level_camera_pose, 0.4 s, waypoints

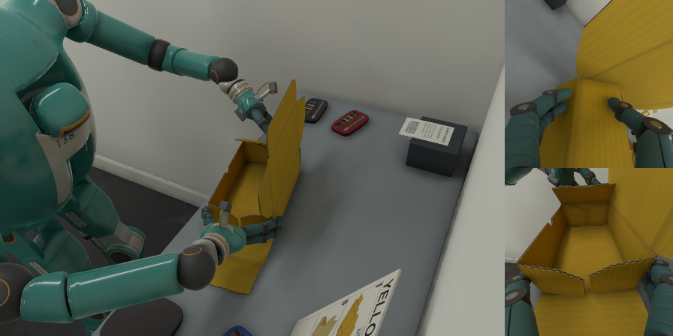R -80 721 642, 30 43 85, 94 0 -33, 126, tips 0 -85 139, 12 81 142, -12 80 142. L 10 667 833, 55 45 -70, -22 -73 -65, 56, tips 0 36 145, 12 -34 146, -12 -40 146. Base. Camera 759, -6 67 74, 100 8 0
R480680411530543585594500467126t500500500i500500500m500500500 L503667458555545430478427435056t500500500i500500500m500500500 B500500500

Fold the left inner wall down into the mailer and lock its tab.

R480681411530543585594500467126t500497497i500503497m500503498 L502667458555546430478427436056t500501500i500499500m500502500 B501501500
